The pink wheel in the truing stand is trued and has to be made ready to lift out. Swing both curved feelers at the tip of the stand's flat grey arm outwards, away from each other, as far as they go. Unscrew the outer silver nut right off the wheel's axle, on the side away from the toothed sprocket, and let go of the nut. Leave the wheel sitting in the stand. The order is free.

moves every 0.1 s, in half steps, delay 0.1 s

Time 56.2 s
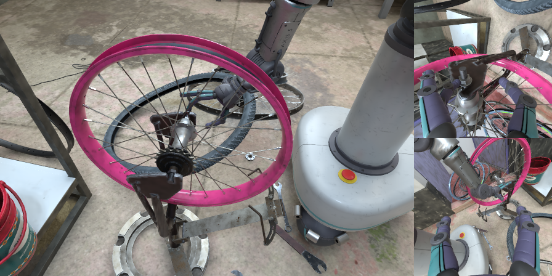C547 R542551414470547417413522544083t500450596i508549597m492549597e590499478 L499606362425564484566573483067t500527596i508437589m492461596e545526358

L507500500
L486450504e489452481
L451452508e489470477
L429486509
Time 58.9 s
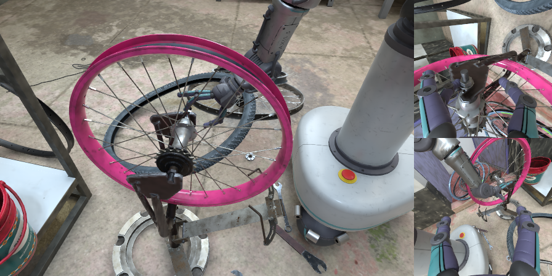C547 R542551414470547417413522544083t500450596i508549597m492549597e590499478 L498605362425564484566573483065t500527596i508437589m492465597e544526356

L506500499
L486450504
L448452507
L429486509
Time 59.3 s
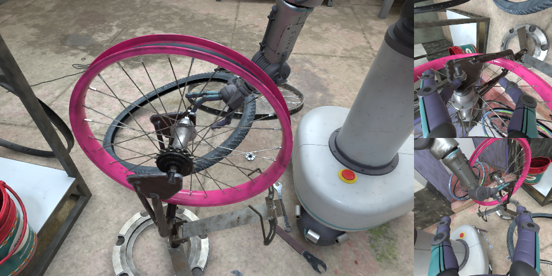C547 R542551414470547417413522544083t500450596i508549597m492549597e590499478 L496601363425564484566573483062t500527596i508437589m492471597e544522356

L461520504
L509532499
L542516497
L554498494
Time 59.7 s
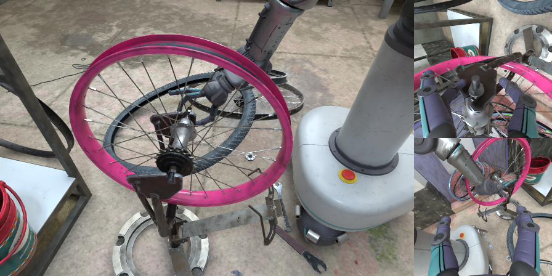C547 R542551414470547417413522544083t500450596i508549597m492549597e590499478 L493605363425564484566573483062t500527596i508437589m492472597e545527356

L545518494
L528538496
L506500499
L484450505
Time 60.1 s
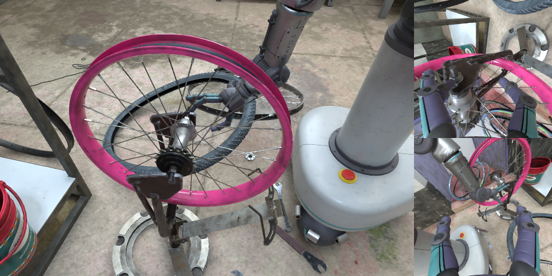C547 R542551414470547417413522544083t500450596i508549597m492549597e590499478 L501608362425564484566574483069t500527596i508437589m492456595e545527357

L449452509
L430486511
L461520504
L509534499
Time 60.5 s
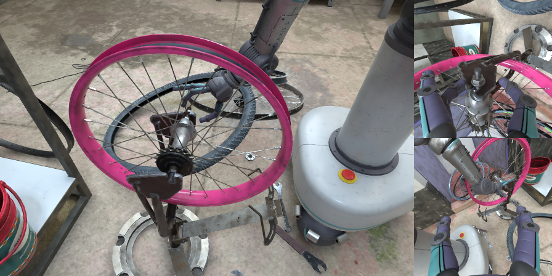C547 R542551414470547417413522544083t500450596i508549597m492549597e590499478 L490602364425564484566573483061t500527596i508437589m492472597e545526357

L543516494
L554498494
L545516494
L528538496
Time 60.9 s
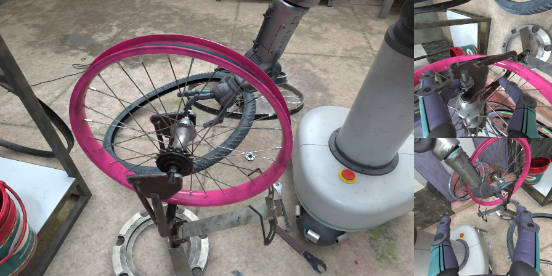C547 R542551414470547417413522544083t500450596i508549597m492549597e590499478 L498605363425564484566573483065t500527596i508437589m492465597e545526357

L506500499
L486450504
L449452509
L430486511
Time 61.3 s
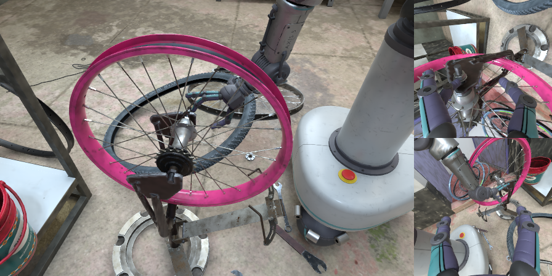C547 R542551414470547417413522544083t500450596i508549597m492549597e590499478 L498602363425564484566573483063t500527596i508437589m492470597e544522357

L461520504
L509534499
L543516494
L554498494
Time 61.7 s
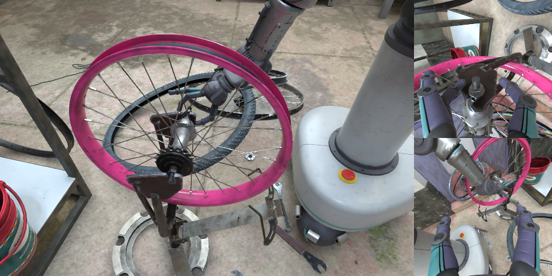C547 R542551414470547417413522544083t500450596i508549597m492549597e590499478 L493606363425564484566573483062t500527596i508437589m492471597e545527357

L545516494
L528538496
L506500499
L486450504
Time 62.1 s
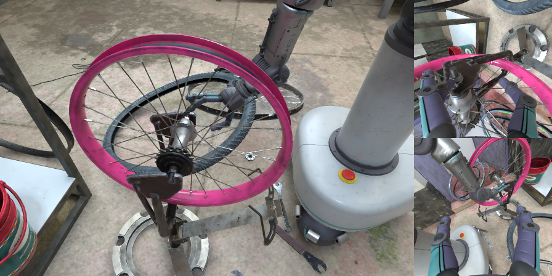C547 R542551414470547417413522544083t500450596i508549597m492549597e590499478 L501608362425564484566574483070t500527596i508437589m492454594e545527358

L450452506499500498500
L429486509
L459520505
L509534499
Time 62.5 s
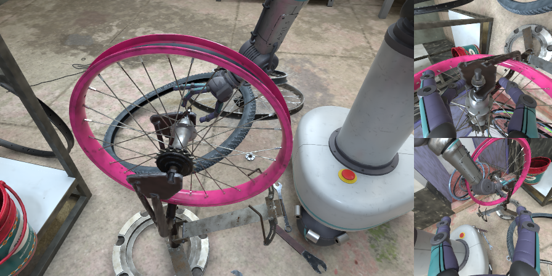C547 R542551414470547417413522544083t500450596i508549597m492549597e590499478 L490602364425564484566573483061t500527596i508437589m492472597e545526357

L543516494
L554498494
L545516494
L528538496
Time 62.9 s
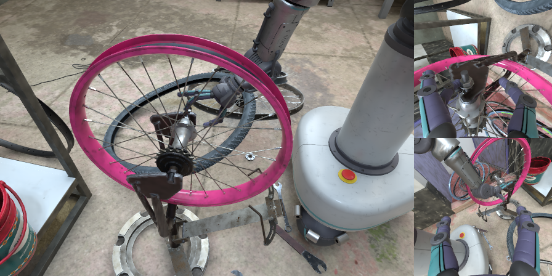C547 R542551414470547417413522544083t500450596i508549597m492549597e590499478 L498605363425564484566573483065t500527596i508437589m492465597e545526358

L507500500e497500495
L487450505
L448452507
L429486509
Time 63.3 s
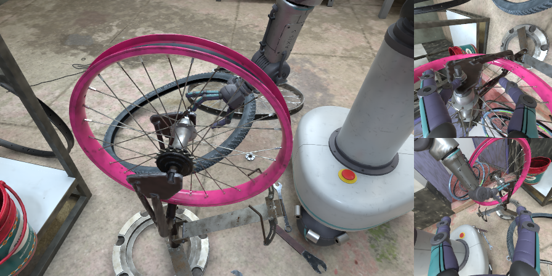C547 R542551414470547417413522544083t500450596i508549597m492549597e590499478 L498602363425564484566573483063t500527596i508437589m492470597e544522357

L462520506
L509534499
L541516495
L553498492
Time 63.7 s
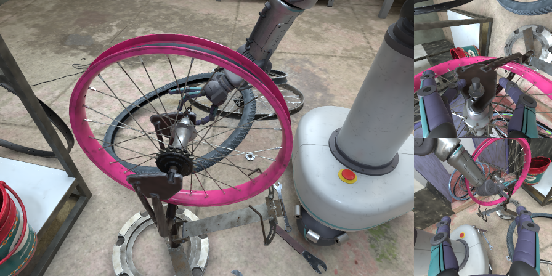C547 R542551414470547417413522544083t500450596i508549597m492549597e590499478 L493606364425564484566573483062t500527596i508437589m492471597e545527357

L547516493
L528538496
L507500500
L484452505
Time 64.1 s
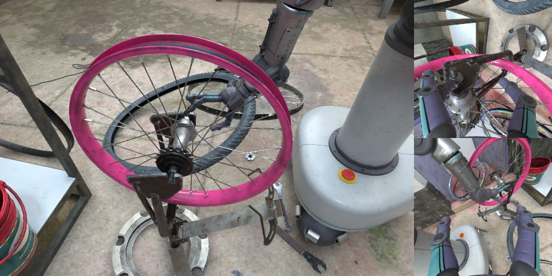C547 R542551414470547417413522544083t500450596i508549597m492549597e590499478 L501608362424563484566574483071t500527596i508437589m492453594e545527358

L449454509
L432486510
L461518504
L508532498
